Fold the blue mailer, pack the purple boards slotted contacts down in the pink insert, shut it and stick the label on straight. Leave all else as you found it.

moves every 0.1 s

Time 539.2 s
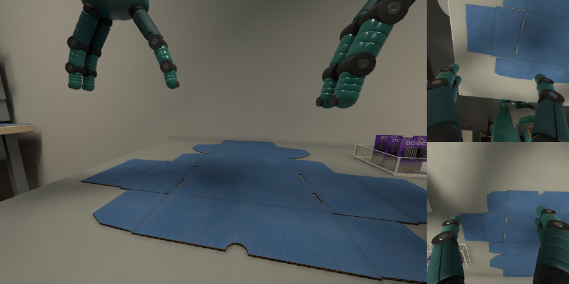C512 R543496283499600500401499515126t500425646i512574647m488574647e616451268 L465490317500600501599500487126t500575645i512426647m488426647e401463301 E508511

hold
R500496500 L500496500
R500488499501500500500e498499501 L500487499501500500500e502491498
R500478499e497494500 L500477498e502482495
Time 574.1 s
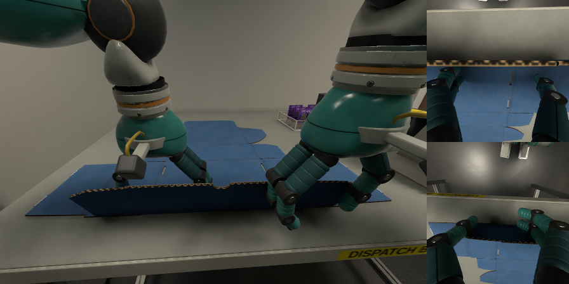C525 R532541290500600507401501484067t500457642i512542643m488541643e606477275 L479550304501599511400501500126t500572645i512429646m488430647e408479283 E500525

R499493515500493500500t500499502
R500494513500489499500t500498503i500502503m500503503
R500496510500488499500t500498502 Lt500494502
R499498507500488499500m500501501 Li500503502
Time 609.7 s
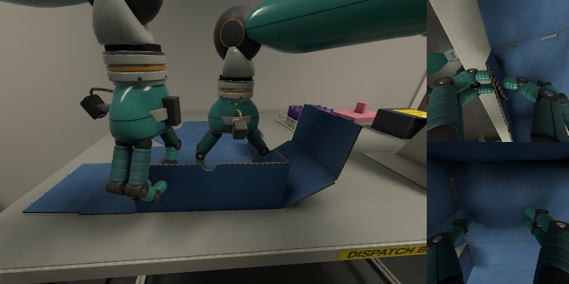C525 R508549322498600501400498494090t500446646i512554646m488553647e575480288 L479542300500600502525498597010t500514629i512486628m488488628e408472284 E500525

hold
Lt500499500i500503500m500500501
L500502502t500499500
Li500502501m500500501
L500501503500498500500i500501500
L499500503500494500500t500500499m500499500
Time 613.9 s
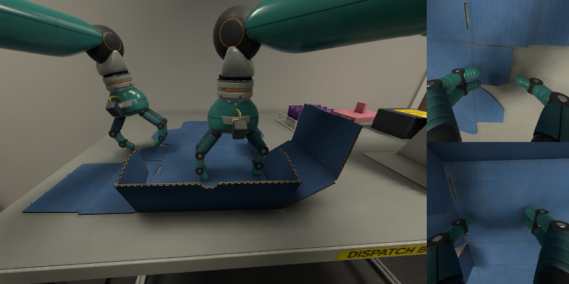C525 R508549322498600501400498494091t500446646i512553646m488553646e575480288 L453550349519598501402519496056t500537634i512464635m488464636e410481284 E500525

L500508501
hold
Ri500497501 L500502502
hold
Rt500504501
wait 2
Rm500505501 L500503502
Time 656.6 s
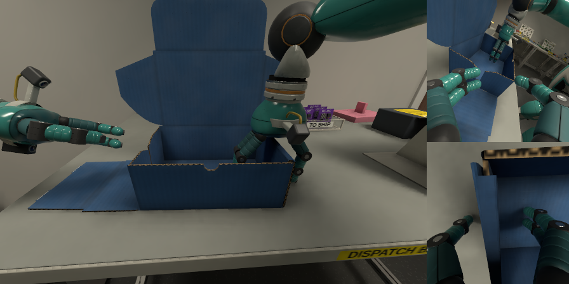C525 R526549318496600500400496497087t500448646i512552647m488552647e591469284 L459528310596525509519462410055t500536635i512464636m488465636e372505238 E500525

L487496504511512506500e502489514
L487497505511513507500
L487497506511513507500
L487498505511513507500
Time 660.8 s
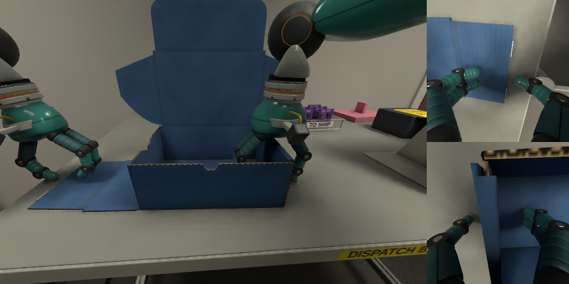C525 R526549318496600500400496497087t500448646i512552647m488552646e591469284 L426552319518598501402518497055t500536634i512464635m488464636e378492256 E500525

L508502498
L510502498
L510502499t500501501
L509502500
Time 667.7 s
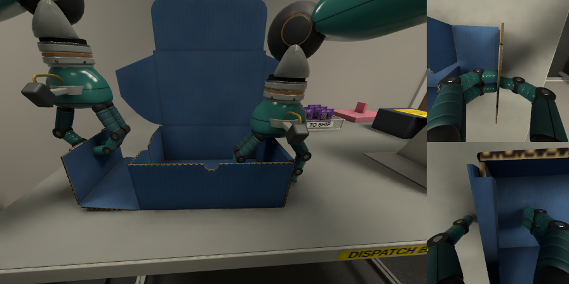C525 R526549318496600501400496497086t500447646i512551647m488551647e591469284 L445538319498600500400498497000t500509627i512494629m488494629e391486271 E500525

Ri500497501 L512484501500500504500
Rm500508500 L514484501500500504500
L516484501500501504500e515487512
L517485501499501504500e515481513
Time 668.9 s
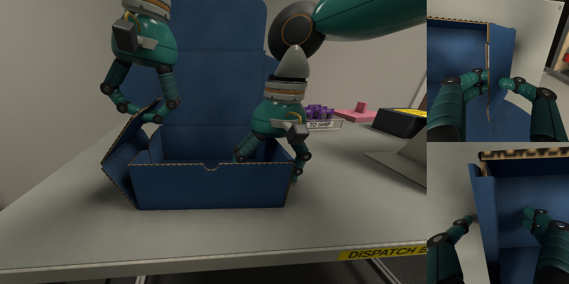C525 R526549318496600501400496497087t500447646i512552646m488552647e591469284 L470522320478598500402478497001t500510627i512492631m488492631e415465286 E500525

L525503500500501503500t500487493i500514490m500514490
Ri500497501 L520504500500500502500e521496505
Rm500508500 Le510495502
hold
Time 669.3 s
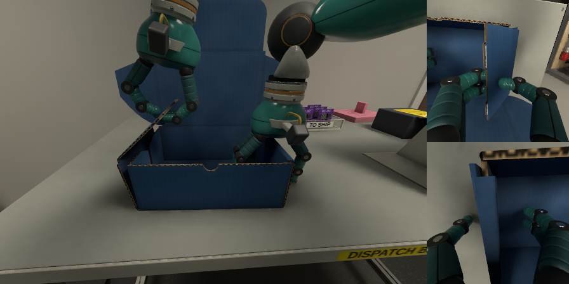C525 R526549318496600501400496497087t500447646i512552646m488552646e591469284 L476522320475597500403475497001t500510627i512491632m488491632e424463288 E500525

Lt500488494i500515489m500515489
Lt500494497i500508495m500508495
Lt500499500i500501500m500501500
Lt500501500i500499500m500499500
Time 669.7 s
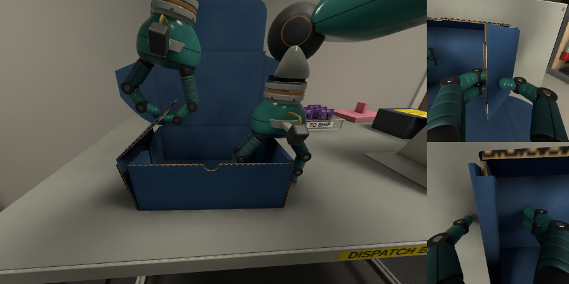C525 R526549318496600500400496497087t500447646i512552646m488552646e591469284 L476523320475597500403475498003t500511627i512491632m488491632e424463288 E500525

Lt500503500i500497500m500497500
Lt500504500i500496499m500496499
Lt500508502i500490499m500490499
Lt500519502i500484499m500484499
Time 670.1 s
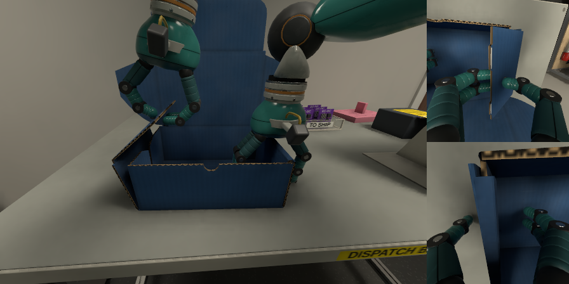C525 R526549318496600501400496497087t500447646i512552646m488552646e591469284 L476523319476597500403476498016t500517628i512484631m488484632e424464288 E500525

Rm500507500 Lt500520501i500486499m500485499
Lt500519500m500491499
Lt500513501
L496495500500500497500t500515508i500489508m500489508
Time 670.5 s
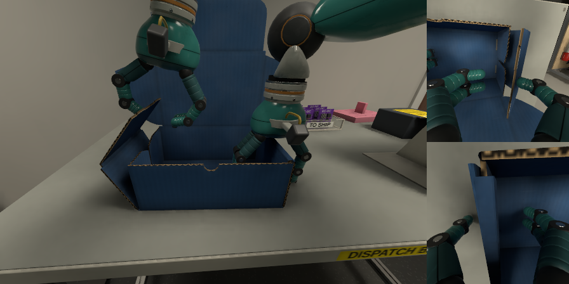C525 R526549318496600500400496497087t500448646i512552646m488552646e591469284 L476523319476597500403476498050t500540630i512472631m488472631e423464288 E500525

Ri500496501 L489484499500500492500t500520516i500489512m500489512
L482474498499500488500t500510515
L475469496499500485500t500497508i500494506m500494506
Rm500506500 L469471494500500483500i500496503m500496503
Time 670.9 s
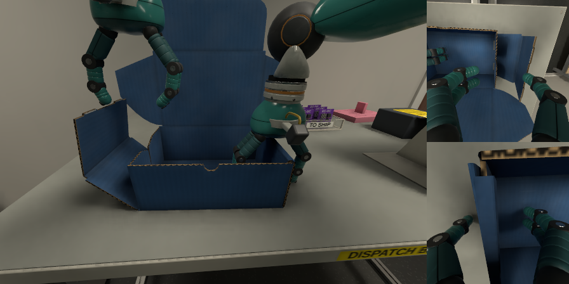C525 R526549318496600500400496497087t500448646i512552646m488552647e591469284 L467511318496600500400496498074t500551646i512460643m488460643e409461283 E500525

L462480492500500483500
L458491491500500483500t500494497
L456499490499500482500t500496497e446504457
L456507490499500483500t500498498
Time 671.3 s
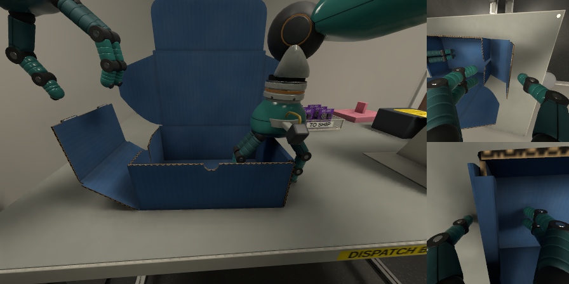C525 R526549318496600500400496497087t500448646i512551646m488552646e591468284 L449507313522598501402522498068t500543643i512458644m488458644e385461267 E500525

L458514492500500483500
L464524494500500482500
L473535497500500482500
L481541500500500483500
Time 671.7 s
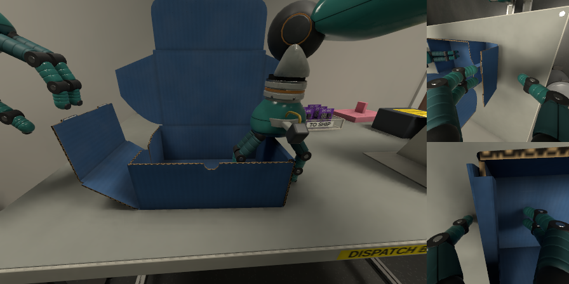C525 R526549318496600501400496497087t500448646i512551646m488552646e591469284 L437517310544590501410544498069t500544643i512458644m488458644e370466249 E500525

Rm500505500 L485544501500500483500
L488541501500499485500
L491535501500499488500e497517492
L494523501501500492500
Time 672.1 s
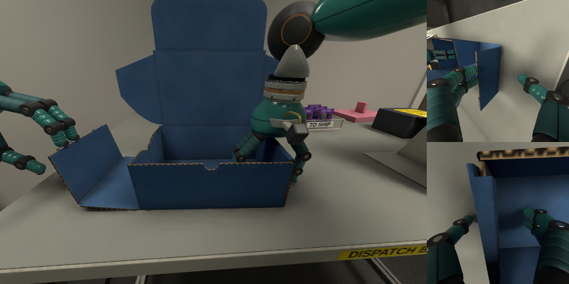C525 R526549318496600500400496497087t500448646i512551646m488552646e591469284 L432533310563578501422563498069t500544643i512458644m488458644e367475242 E500525

Ri500497502 L498511501
hold
hold
Rm500500501 Li500499501
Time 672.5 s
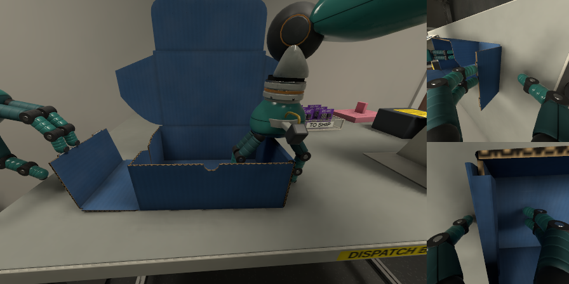C525 R526549318496600500400496497089t500448646i512551647m488556647e590469284 L432536310566576502424566499069t500544643i512458644m488458644e366477242 E500525

Ri500498501m500496500
Rm500495500
Ri500499501
Rm500496500 L501500500
R502509499m500496500 Li500501500
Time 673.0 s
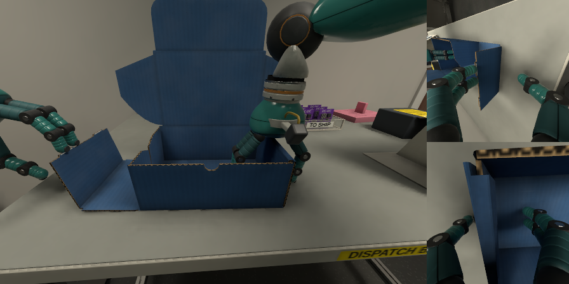C525 R525549318496600500400496497087t500447646i512550646m488554646e590469284 L432536309565576502424565499069t500544643i512457645m488458644e366477241 E500525

Ri500500502m500496500
Rm500496500
Ri500500502 L499500501
Ri500500501 L493496501499500502500
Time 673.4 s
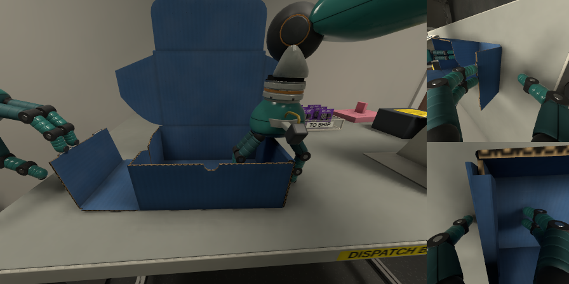C525 R526549318496600500400496497086t500447646i512551647m488550646e590469284 L432536309565576502424565499069t500544643i512458645m488458644e366477241 E500525

Ri500501501 L487491500499500504500
L482488500500500504500
L482487500500500504500
R501509499500501496500m500500501 L489492501
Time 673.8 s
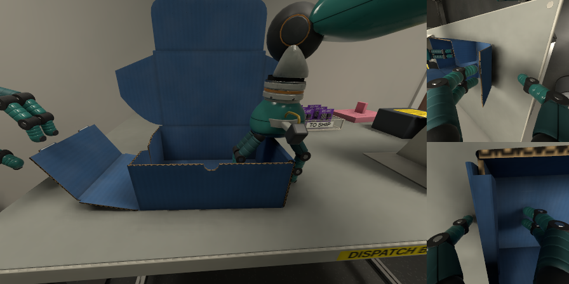C525 R526549318496600500400496497086t500447646i512551647m488550646e590469284 L424530309560580502420560498069t500544643i512458645m488458644e365472239 E500525

L496498501
hold
hold
Ri500502501m500501501
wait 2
L499501502
Rm500501500
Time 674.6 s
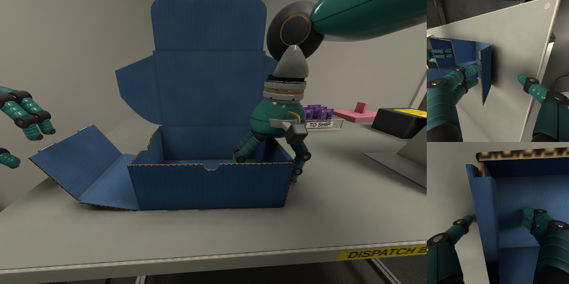C525 R526549318496600500400496497086t500447646i512551647m488551647e590469284 L423530309560580502420560498069t500544643i512458645m488458644e365472239 E500525

hold
Ri500502501m500502500
hold
L497503500500500501500
L492507500500500502500
Ri500502501 L489512500500500502500
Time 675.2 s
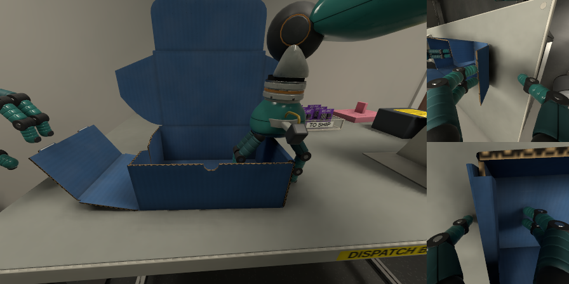C525 R526549318496600500400496498087t500447646i512551647m488551647e590469284 L422531309559581502419559498069t500544643i512458645m488458644e365472239 E500525

L489517500500500503500
L493521500499500503500
Rm500503501 L497523500499500503500
Rm500503500 L503521501500500503500
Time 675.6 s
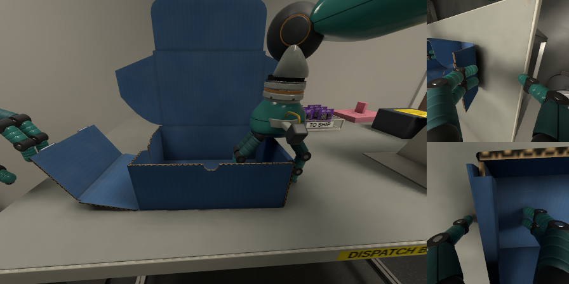C525 R526549318496600500400496498087t500447646i512551647m488551647e590469284 L418538309556583501417556498069t500544643i512458645m488458644e365475239 E500525

L510518501500500503500
Ri500503500 L516511501500500501500
L520499502500500497500
L521491501500500493500e501500503
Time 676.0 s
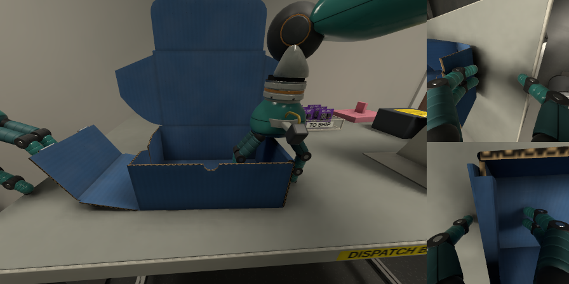C525 R526549318496600500400497498087t500447646i512552646m488551646e590469284 L425544309555583501417555498069t500544643i512458645m488458644e366478241 E500525

L521489501500500489500
Ri500502501 L522490502500500487500
L524490502500500486500
L526494501500500486500
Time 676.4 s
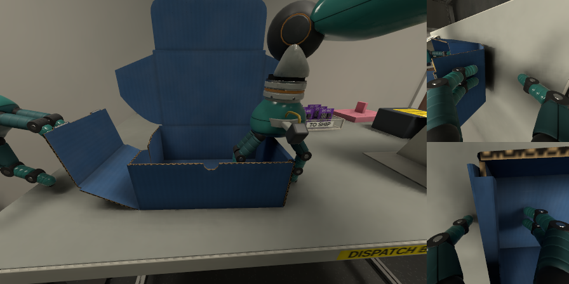C525 R526549318497600500400497498087t500447646i512552646m488552646e591469284 L435538309570572501428570498069t500544643i512458645m488458644e367480242 E500525

Rm500503501 L527498501501500486500
L527500501500500487500
L527499502500500489500e506514505
L528498502500500493500
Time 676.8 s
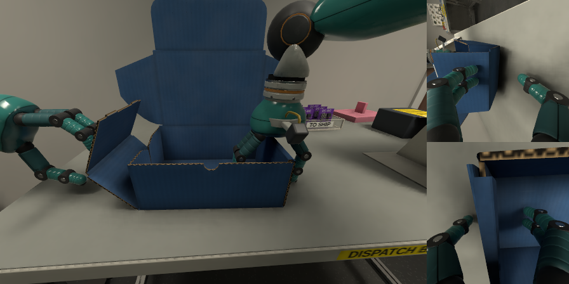C525 R526549318497600500400497498087t500448646i512552647m488551647e591469284 L448537309582557502443582499069t500544643i512458645m488458644e369488243 E500525

L529496501500500498500
L528496501500500502500
L527495501500500504500i500500499
L527495501500500506500
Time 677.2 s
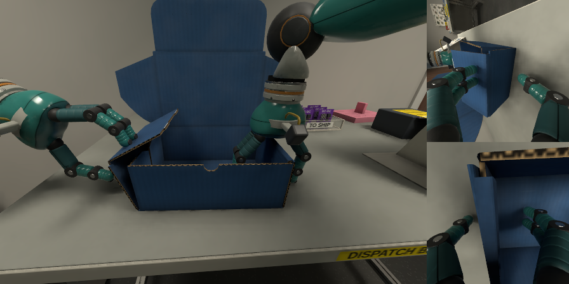C525 R526550318497600501400497498087t500448646i512552647m488551647e590469284 L460535309582558502442582499069t500544643i512458644m488458644e372489248 E500525

L526494501500500508500
L524493502500500510500e510484521
L522494502499500511500i500500501e511482522
L516496501499500509500
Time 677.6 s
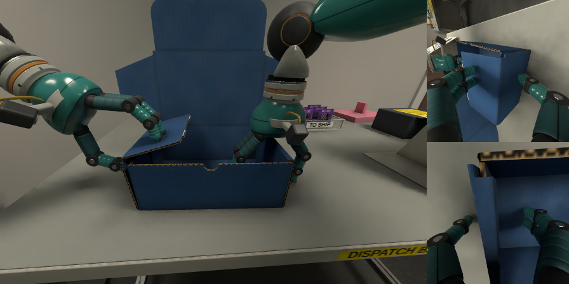C525 R526549318496600501400496498087t500448646i512552647m488551647e591469284 L471532310573568502432573499069t500544643i512457644m488458644e376483257 E500525

hold
Lm500500501
hold
L500501501
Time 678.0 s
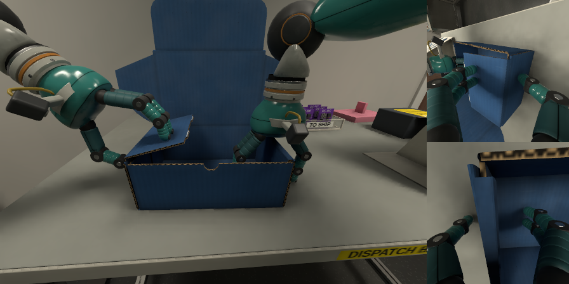C525 R526549318496600501400496498087t500448646i512552647m488551647e591469284 L472532310571571502429571499070t500544643i512457645m488457645e378481259 E500525

Ri500502500 L501502501500500503500
L502503502500500508500
L503504502500500511500
Rm500504500 L504504502499500512500
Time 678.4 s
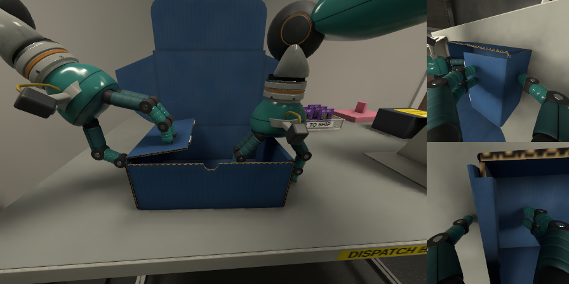C525 R526549318497600501400497498087t500448646i512552647m488551647e591469284 L473533310563577502423563499070t500544643i512457645m488457645e380479262 E500525

L503505502499500512500t500495494i500505493
L501506502500500512500
L501507501500500511500t500495493i500505493
Ri500501501 L501507501500500510500t500497495i500504493
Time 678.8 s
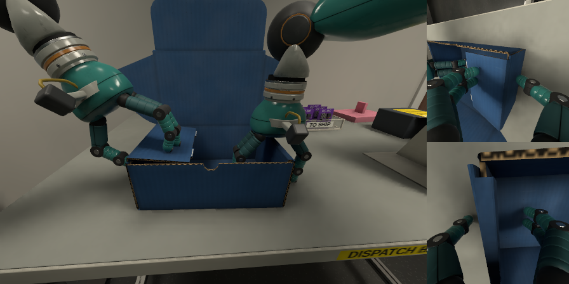C525 R526549318497600501400497498087t500448646i512552646m488552646e591469284 L473535310549587501413549498061t500539637i512463638m488457645e385475268 E500525

L502509501498500510500i500505493
L501511502495500512500t500499498i500504495
L501513502493501513500t500499499i500505497
L500513501492501513500t500499498i500504499
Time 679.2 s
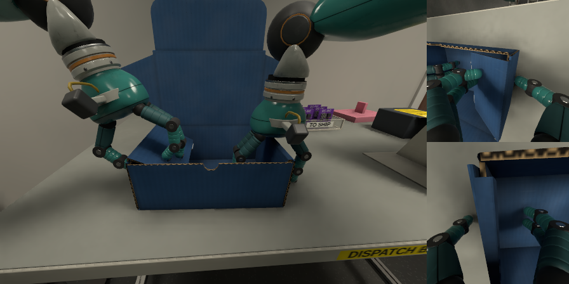C525 R526549318497600501400497498087t500448646i512552646m488552646e591469284 L473538311536593497407536496056t500536634i512468631m488457645e392475274 E500525

L499512501492501511500t500498497i500499500
L497511501492501509500t500498497
Rm500503501 L496510501493501507500t500498498
Ri500500501 L497509501493501505500t500498499
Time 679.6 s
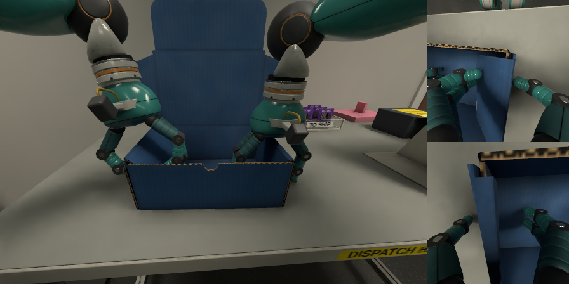C525 R526549318497600500400497498087t500448646i512552646m488552646e590469284 L472544310520597484402519494054t500534630i512468631m488457645e400475279 E500525

L497508501493501503500
L496507501493500502500
L496506501494501504500t500499500e510499505
L498505501497502507500t500501503i500502500m500502500
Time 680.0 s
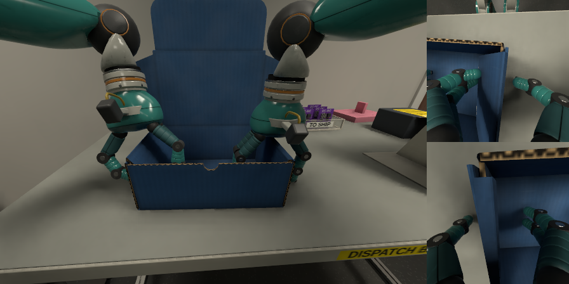C525 R526549318496600501400497498087t500448646i512551647m488551647e591469284 L471546310515595474401514494053t500532630i512467631m488457645e404477281 E500525

L499504501499502508500t500496502i500506498m500509499
L499504501500502507500t500489499i500511497m500516498
Rm500504500 L499502501500502506500t500484495i500514495m500520496
L498501501t500488496m500516497
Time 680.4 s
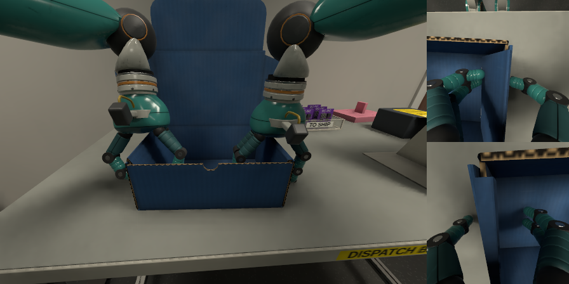C525 R526549318496600501400496498087t500448646i512552647m488551647e590469284 L471548310504596473400504497035t500523630i512474629m488467644e410476284 E500525

Lt500488493i500515496m500515491
Lt500489493i500517496m500516481
Lt500490494m500513482
Lt500489495i500516495m500508490
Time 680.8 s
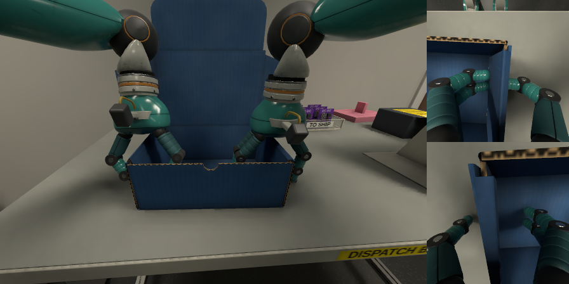C525 R526549318496600500400496498087t500447646i512552647m488552647e591469284 L470548310503596472400503497019t500516627i512481629m488480633e410476284 E500525

Lt500488495i500516494m500502500
Lt500488494i500516493m500500503
Lt500487493i500517491m500501503
Lt500487491i500519489m500502501
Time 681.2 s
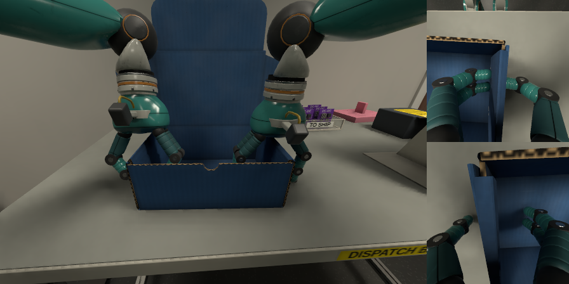C525 R526549318497600501400497498087t500447646i512552647m488551647e591469284 L470548310503596473400503497014t500514628i512484631m488481631e410475284 E500525

Lt500486491i500519488m500503501
Li500520488
Li500520487m500501501
Lm500500502
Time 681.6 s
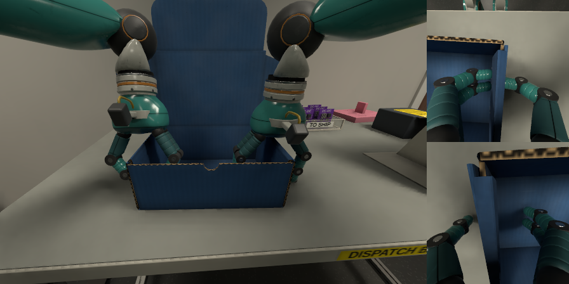C525 R526549318497600500400497498087t500447646i512552647m488551647e591469284 L469548310503596473400502496012t500513627i512485631m488483631e409475284 E500525

hold
L502501501t500488492i500519486
L501504502500501502500t500490493i500518487m500500499
L500507503500502503500t500493497i500515491m500505493
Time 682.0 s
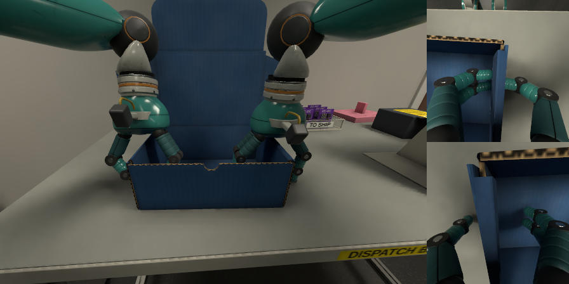C525 R526549318497600501400497498087t500447646i512552647m488551647e591469284 L469548310501596472400500497010t500512626i512486630m488483632e410476284 E500525

L500509503t500494498i500513493m500504494
L500511503t500495499m500502496
L499513503t500494498i500511494m500498501
L499513502t500495498i500509496m500499500
